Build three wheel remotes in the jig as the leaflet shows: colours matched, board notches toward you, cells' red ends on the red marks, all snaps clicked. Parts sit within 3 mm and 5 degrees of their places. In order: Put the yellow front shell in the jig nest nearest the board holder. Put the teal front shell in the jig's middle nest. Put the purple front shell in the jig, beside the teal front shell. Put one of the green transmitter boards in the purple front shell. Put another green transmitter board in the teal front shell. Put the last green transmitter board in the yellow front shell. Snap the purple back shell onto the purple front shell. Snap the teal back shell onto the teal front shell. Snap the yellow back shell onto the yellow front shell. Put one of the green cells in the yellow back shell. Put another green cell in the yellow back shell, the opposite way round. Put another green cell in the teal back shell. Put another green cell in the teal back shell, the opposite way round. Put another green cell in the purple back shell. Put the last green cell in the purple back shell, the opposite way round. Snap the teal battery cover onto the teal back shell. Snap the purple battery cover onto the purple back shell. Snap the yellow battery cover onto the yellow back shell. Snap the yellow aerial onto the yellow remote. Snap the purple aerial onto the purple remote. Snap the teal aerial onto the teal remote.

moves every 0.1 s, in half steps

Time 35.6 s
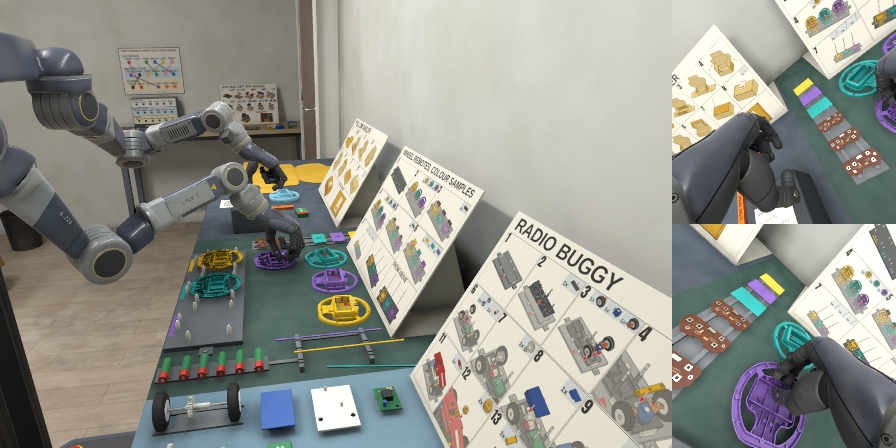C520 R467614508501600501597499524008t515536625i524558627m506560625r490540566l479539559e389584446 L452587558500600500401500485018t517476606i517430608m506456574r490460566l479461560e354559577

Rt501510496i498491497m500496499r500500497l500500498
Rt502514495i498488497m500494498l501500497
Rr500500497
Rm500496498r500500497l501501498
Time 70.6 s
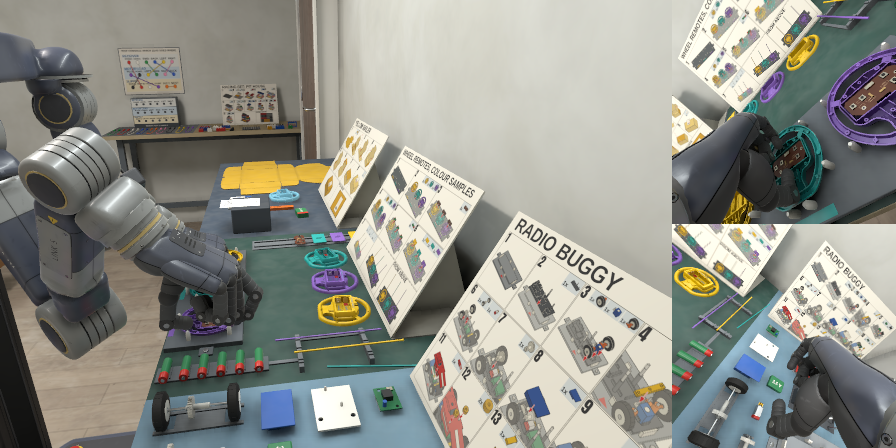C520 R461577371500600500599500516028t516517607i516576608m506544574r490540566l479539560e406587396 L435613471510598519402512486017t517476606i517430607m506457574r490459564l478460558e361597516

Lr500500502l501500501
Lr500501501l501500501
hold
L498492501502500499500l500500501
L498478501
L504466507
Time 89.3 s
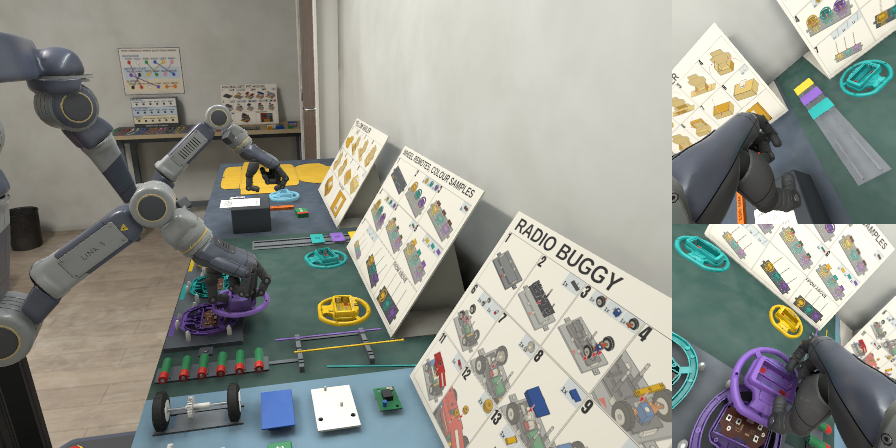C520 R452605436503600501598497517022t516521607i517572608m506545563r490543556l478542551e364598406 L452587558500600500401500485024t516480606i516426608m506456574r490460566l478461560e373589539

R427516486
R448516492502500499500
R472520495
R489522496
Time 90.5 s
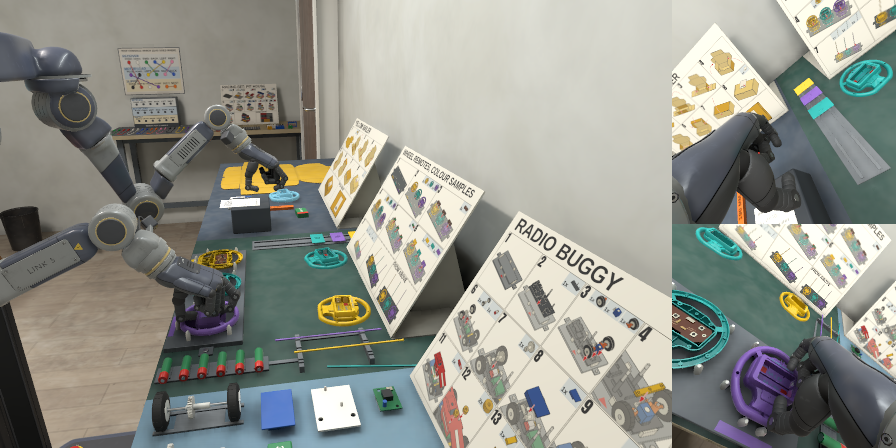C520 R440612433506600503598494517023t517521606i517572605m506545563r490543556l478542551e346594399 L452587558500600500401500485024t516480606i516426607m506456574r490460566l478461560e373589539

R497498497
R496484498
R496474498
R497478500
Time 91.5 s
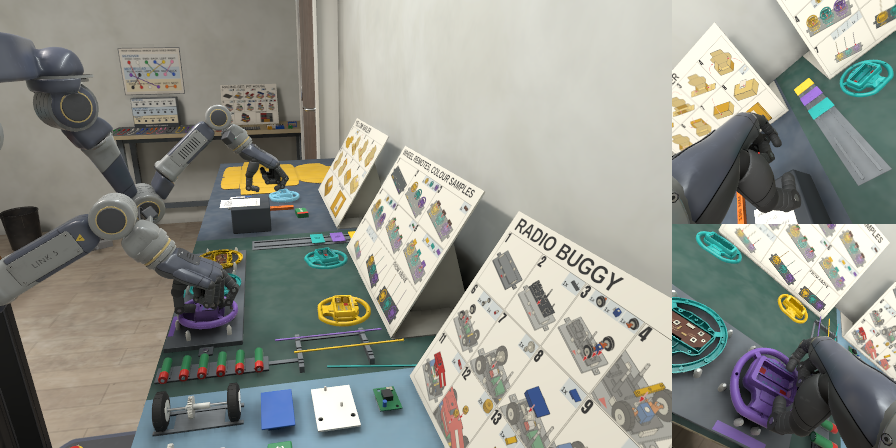C520 R440608433504600503599495517022t517521607i517571607m506545563r490543556l478542551e349595400 L452587558500600500401500485024t516480606i516426607m506456574r490460566l478461560e373589539

R497510497503502497500
R499510498503502497500
R499510498505502496500
R497510500t501508498i501492498
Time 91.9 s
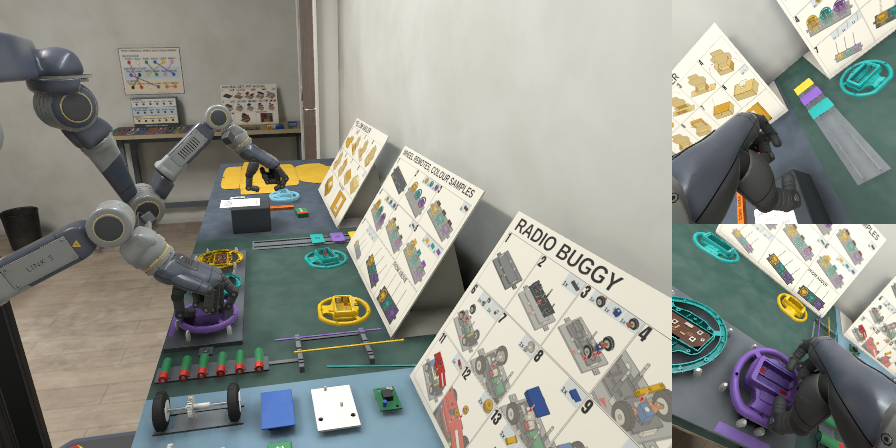C520 R440610433506600506599493515022t517521607i517571607m506545563r490543556l478542551e346594399 L452587558500600500401500485024t516480606i516426607m506456574r490460566l478461560e373589539

R497506500502502499500t500503499i500497499
Rt500499500i500501500
Rt500497500i500502500
Rt498496500i500503500
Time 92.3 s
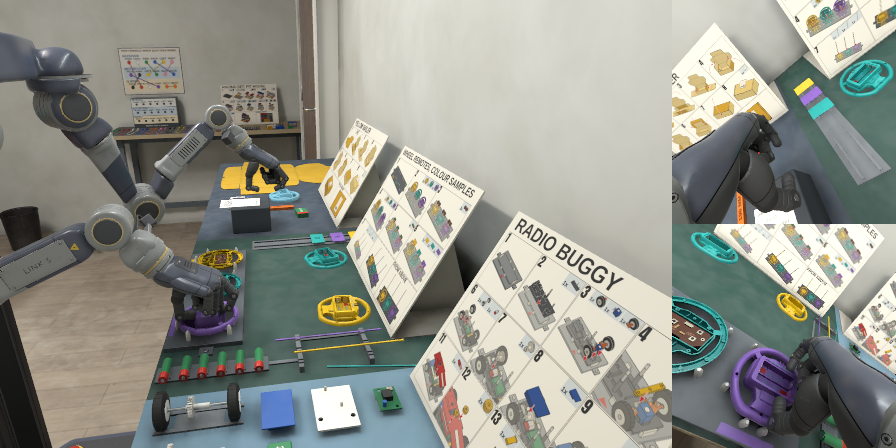C520 R440611434507600506599492514024t517520607i517573607m506545563r490543556l478542551e345593399 L452587558500600500401500485024t516480606i516426607m506456574r490460566l478461560e373589539

hold
Rt500499500
Ri500501500m500499502r500499502l500499501
hold
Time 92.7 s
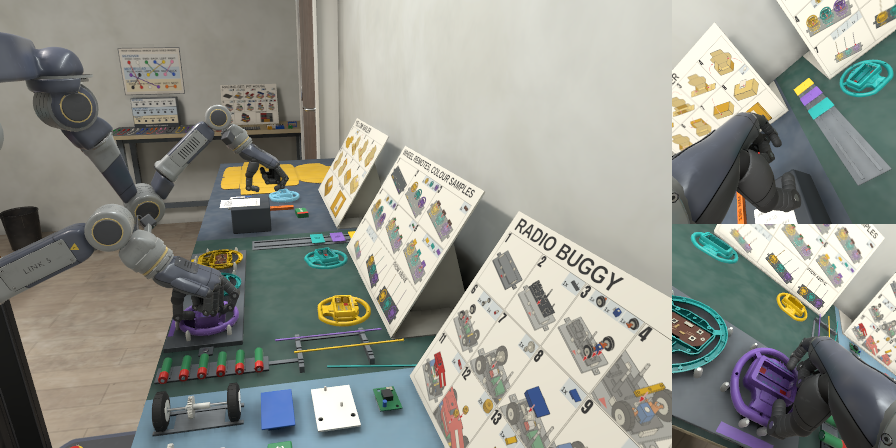C520 R440611433507600506599492514028t516517607i517575607m506544564r490543557l478541552e345593399 L452587558500600500401500485024t516480606i516426607m506456574r490460566l478461560e373589539

Rl500500501
hold
hold
R499484498
R501468502
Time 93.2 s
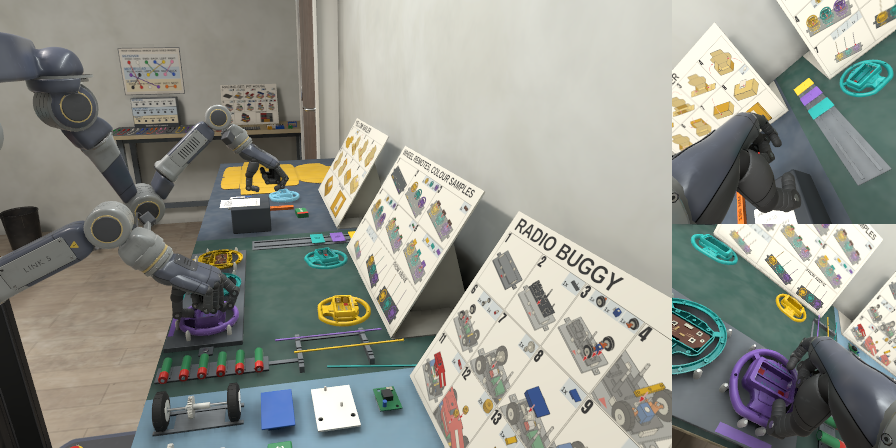C520 R440609433507600506599492514028t516517607i517575607m506544565r490542558l478541552e345594399 L452587558500600500401500485024t516480606i516426607m506456574r490460566l478461560e373589539

R514464520500498500500i499501500m500500504r500500502l501498503
R529472541500496500500m500500506l501499503
R546484563498494501500m500500506r500497504
R558494580498494501500m500500505r500499503l500500502
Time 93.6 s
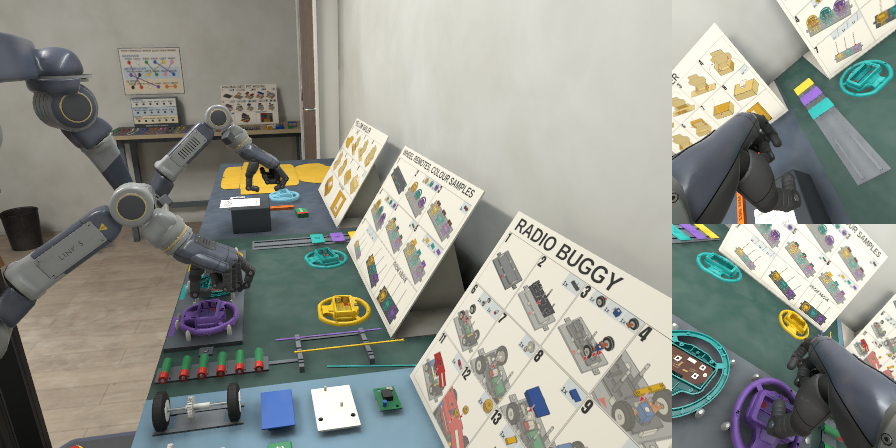C520 R448604444506600506598493518028t516517607i516576607m506544571r490541561l478540555e359597403 L452587558500600500401500485024t516480606i516426607m506456574r490460566l478461560e373589539

R561496587498492501500
R561496587497492500500m500500502r500500502l500500502
R563496586497492500500r500500502
R563496586498492501500m500500501r500500502l500500502
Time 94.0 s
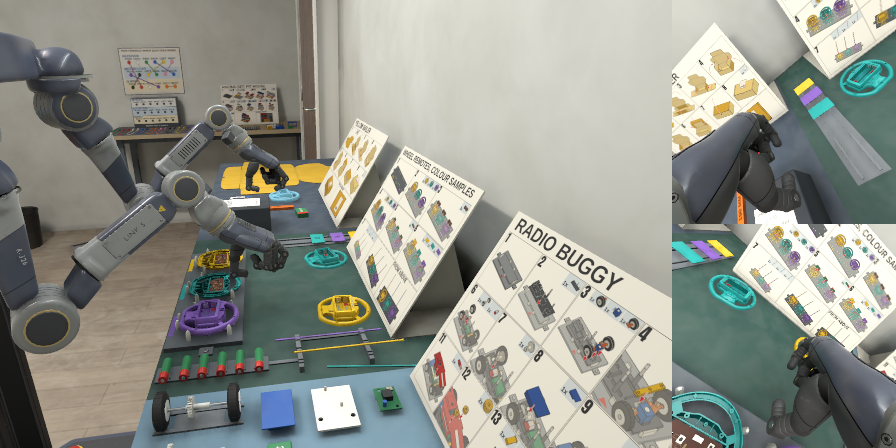C520 R462604463505600503597495523028t516517607i516576607m506544574r490541564l478540557e380597412 L452587558500600500401500485024t516480606i516426607m506456574r490460566l478461560e373589539

R563496586500492500500r500500502
R561498587500492500500
R561498587500494500500l501500501
R561498587500494500500r500499501
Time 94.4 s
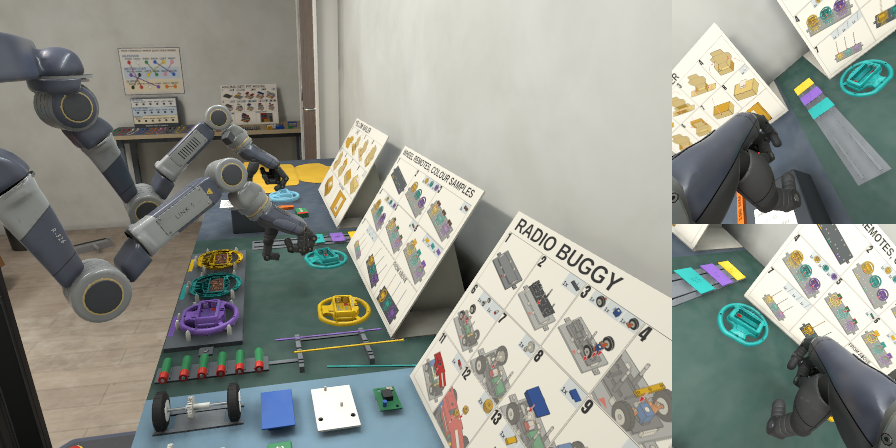C520 R476603483503600502596496528028t516517607i516576607m506544574r490541565l478540559e397590423 L452587558500600500401500485024t516480606i516426608m506456574r490460566l478461560e373589539

R561498584500492500500
R561498584500492500500l500499501
R559504581500492500500
R554512572500494500500
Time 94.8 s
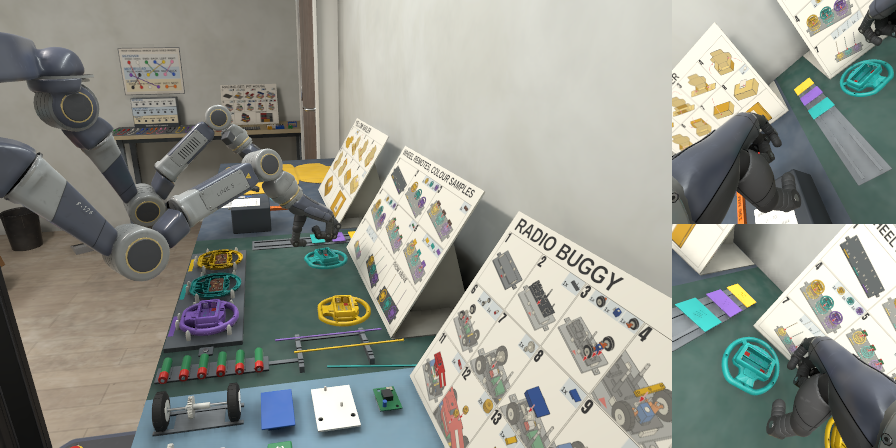C520 R489604501502600501594498534028t516517607i516576607m506544574r490540566l478539560e411578435 L452588558500600500401500485024t516480606i516426607m506456574r490460566l478461560e373589539

R538518554500496500500
R524520535502496499500
R510514515
hold
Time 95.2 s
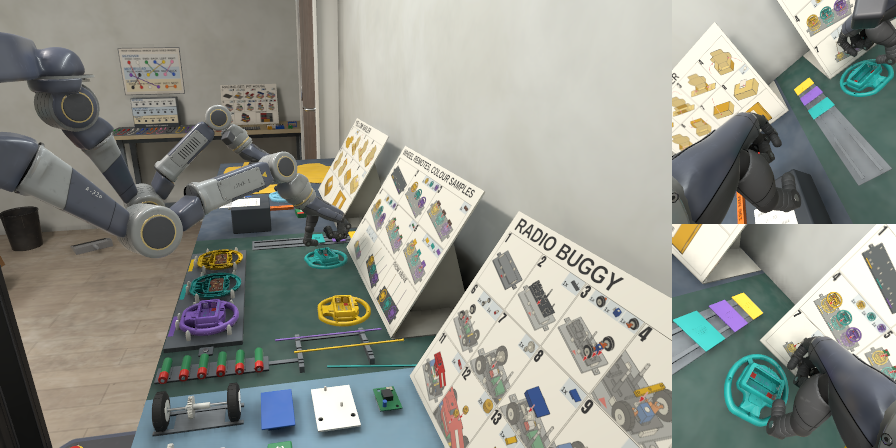C520 R494607508502600501593498536028t516517607i516576607m506544574r490540566l478539560e415570441 L452588558500600500401500485024t516480606i516426608m506456574r490460566l478461560e373589539

hold
hold
R499518498
R497532500
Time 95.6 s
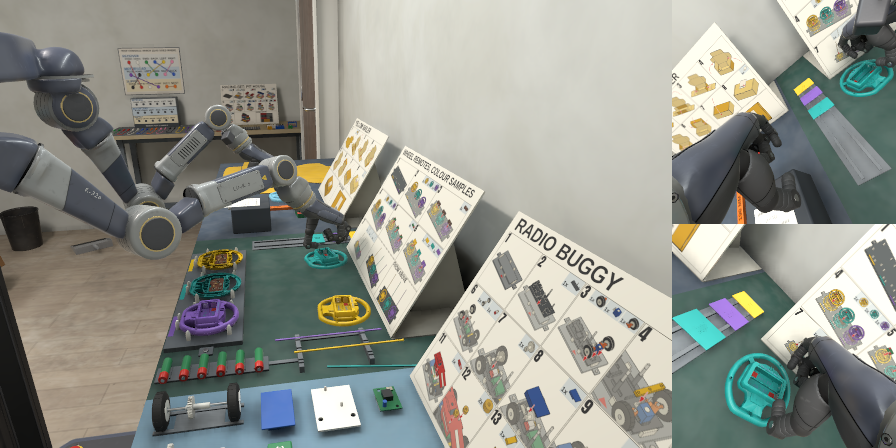C520 R494610508502600501593498536028t516517607i516576607m506544574r490540566l478539560e415571441 L452588558500600500401500485024t516480606i516426607m506456574r490460566l478461560e373589539

R497534500
R499526498
R497522497
R497518497
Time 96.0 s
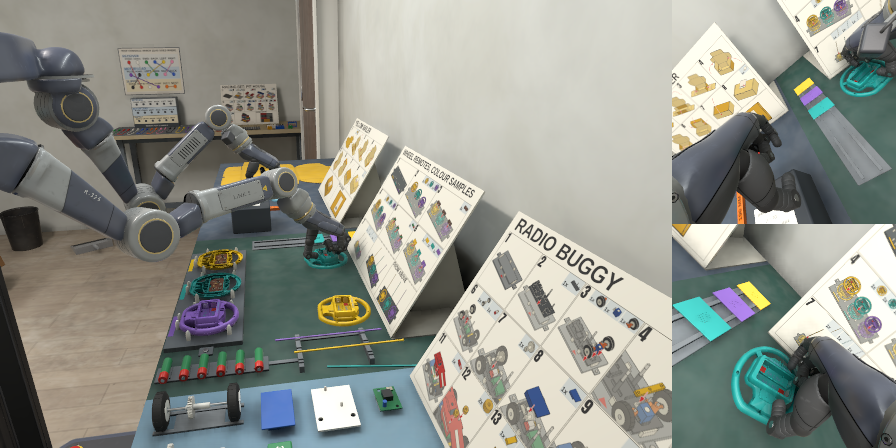C520 R494616508502600501593498536028t516517607i516576607m506544574r490540566l478539560e414572441 L452588558500600500401500485024t516480606i516426607m506456574r490460566l478461560e373589539

R499510498
hold
hold
Rt500505499i500497501
Rt500506500i500496501
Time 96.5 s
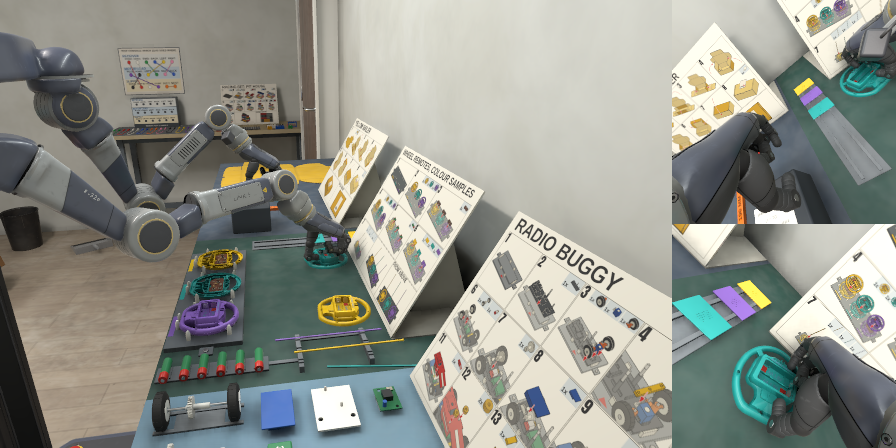C520 R494617508502600501593497536025t516520606i516575607m506544574r490540566l478539560e414572441 L452587558500600500401500485024t516480606i516426607m506456574r490460566l478461560e373589539

Rt501505500
Rt500498500i500495501
Ri500499500
Rt500502499i500497499m500500499r500501499l501500499
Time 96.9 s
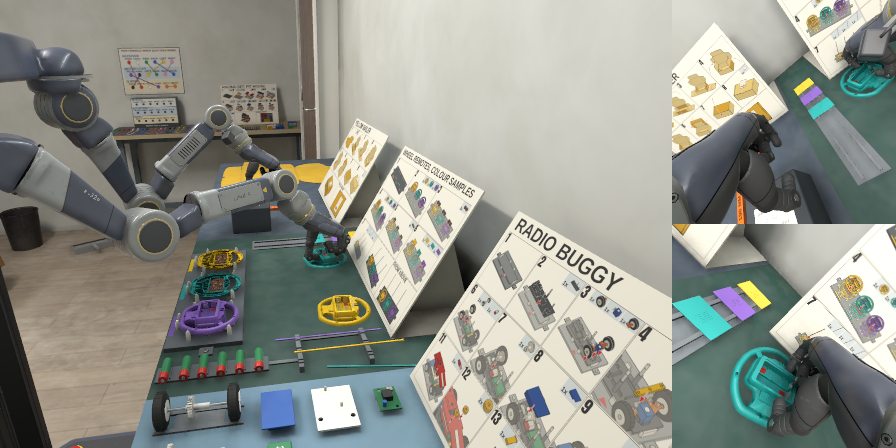C520 R494616508502600501593497536024t516519607i517572607m506544574r490540566l478539560e414572441 L452588558500600500401500485024t516480606i516426607m506456574r490460566l478461560e373589539

Rt501508498i501495498m500500497r500500497l501500497
Rt500509498i501492498
Rm500500497r500500497l501500497
Rt501509498i502491498m500500497r500500497l501500497
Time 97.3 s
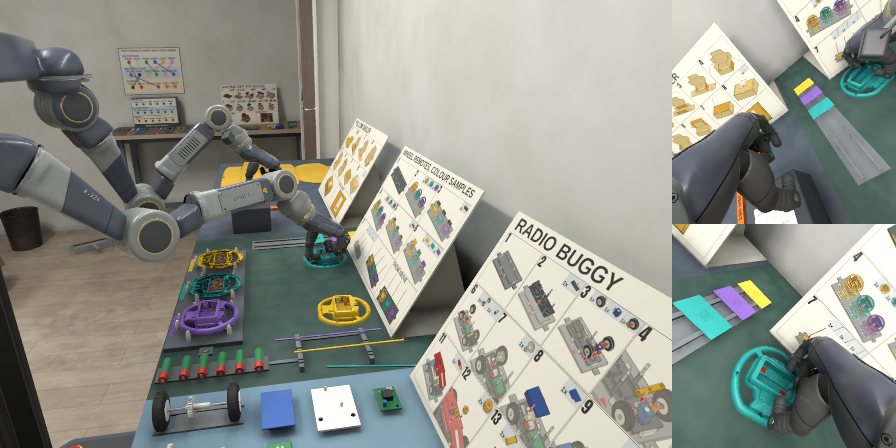C520 R494617508502600501593498536022t516521606i517571607m506544571r490540563l479539556e414572441 L452587558500600500401500485024t516480606i516426607m506456574r490460566l478461560e373589539

Rt501510498m500500497r500500497
Rm500500497r500500497l500500498
Rm500500497r500500497l500500498
hold
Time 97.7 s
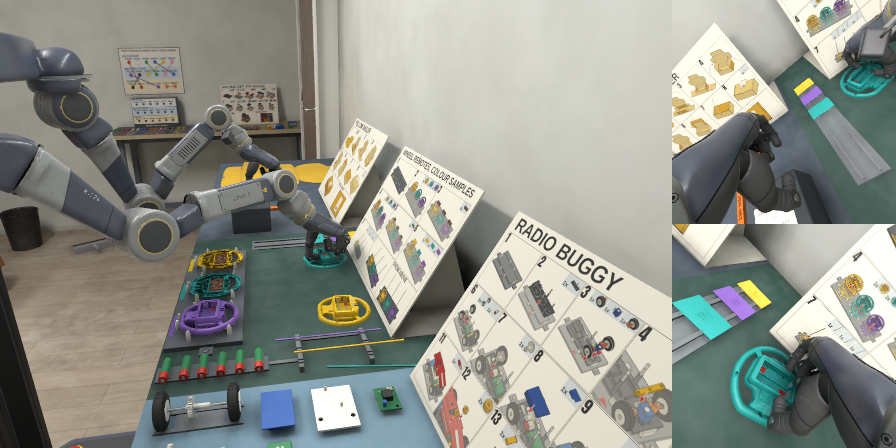C520 R494617508502600501593498536022t517521607i518571607m506544567r491540559l479539553e414572441 L452587558500600500401500485024t516480606i516426607m506456574r490460566l478461560e373589539

R497492497m500500497r500501498l500501498
R496480495
R495464494500502500500
R485456486i500490497m500501498r499501499l500501499
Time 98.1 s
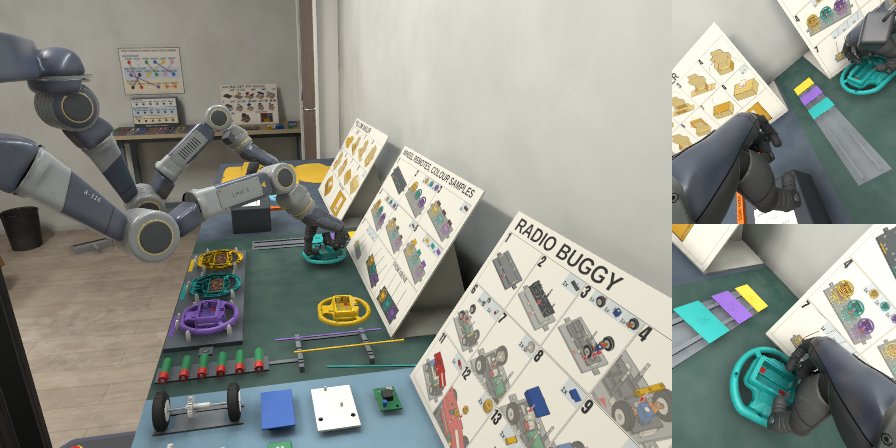C520 R493612507502600501594498535021t517521607i518571607m506544564r491540557l479540552e414572440 L452588558500600500401500485024t516480606i516426607m506456574r490460566l478461560e373589539

R464458465500506500500
R444468440500510500500
R431480428500510500500r500502499l500501499
R424488423498512501500
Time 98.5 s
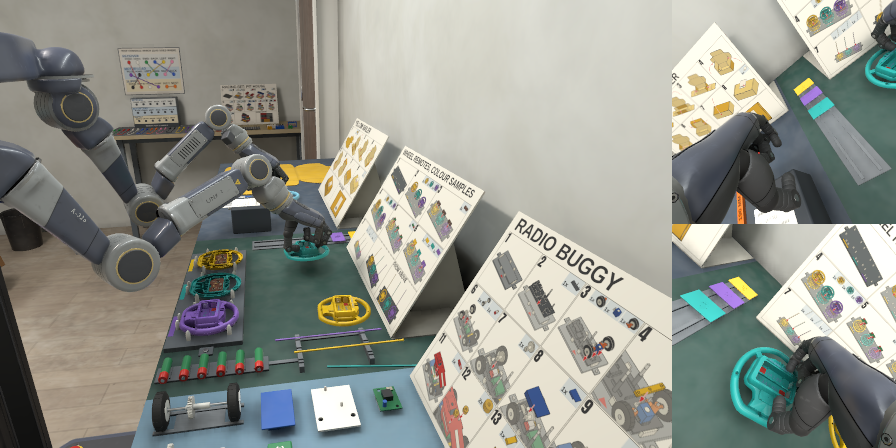C520 R483606497502600501595497530022t517521607i517571608m506545563r490542556l478541551e407582433 L452587558500600500401500485024t516480606i516426608m506456574r490460566l478461560e373589539

R421490420498512501500
R420490421498512501500
R422492424498512501500
R429494429498512501500
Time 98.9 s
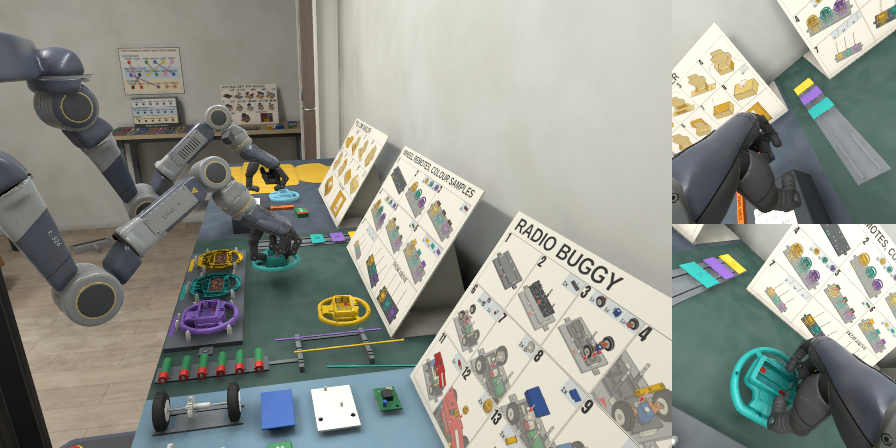C520 R464604478503600501598497520022t517521607i517571608m506545563r490543556l478542550e393592423 L452587558500600500401500485024t516480606i516426607m506456574r490460566l478461560e373589539

R445494442498508501500
R462496459498506501500
R479498478
hold
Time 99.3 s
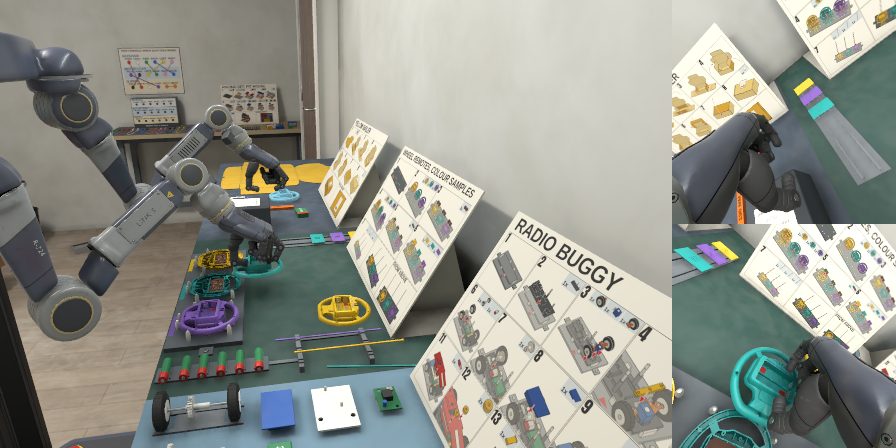C520 R457603471502600500599498516022t517521607i517571608m506545563r490543556l478542550e386595417 L452587558500600500401500485024t516480606i516426607m506456574r490460566l478461560e373589539

hold
hold
R471504493503500500500
R441510487503498500500
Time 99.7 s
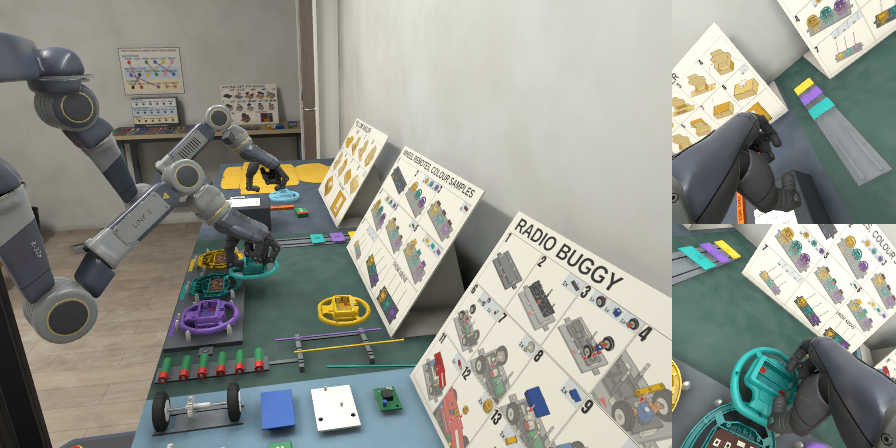C520 R453604470502600501599498516022t517521607i517571608m506545563r490543556l478542550e384595417 L452588558500600500401500485024t516480606i516426607m506456574r490460566l478461560e373589539

R419514482504498499500
R413516482504498499500
R427516486503498500500
R448514489503498500500
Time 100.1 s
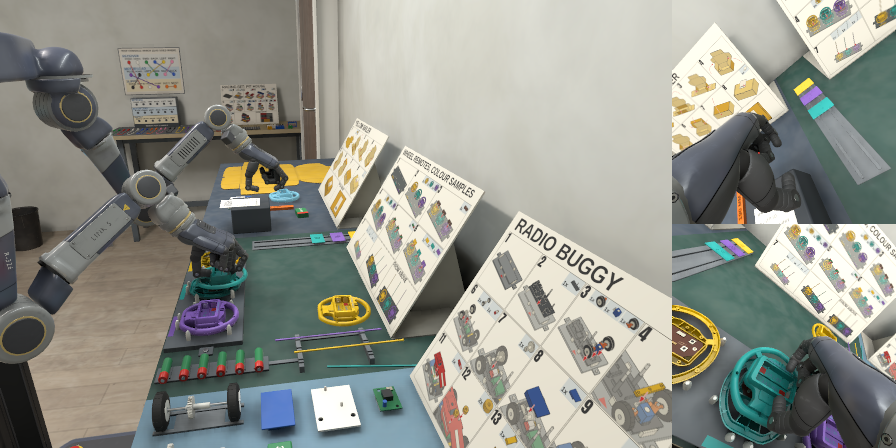C520 R437607467503600504598497518022t517521607i517571608m506545563r490543556l478542550e371598408 L452587558500600500401500485024t516480606i516426607m506456574r490460566l478461560e373589539

R472518495
R489524496
R496524498
R499520498
